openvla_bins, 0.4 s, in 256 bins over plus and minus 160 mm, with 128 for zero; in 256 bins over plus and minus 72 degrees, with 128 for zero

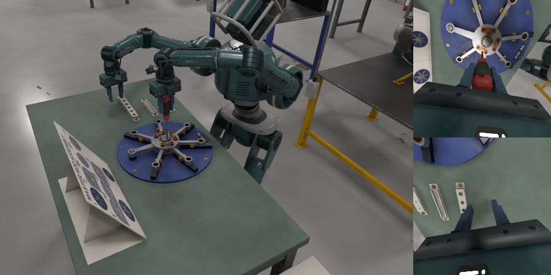R -414 -186 1564, -4 80 60, -75 37 -55, 42. L -157 -113 1328, -4 80 60, 81 -32 49, 33. Base. Camera 955, 4 -80 -60

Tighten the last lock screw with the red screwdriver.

128 128 128 128 128 128 97 128 130 130 128 128 128 0 128 128 128
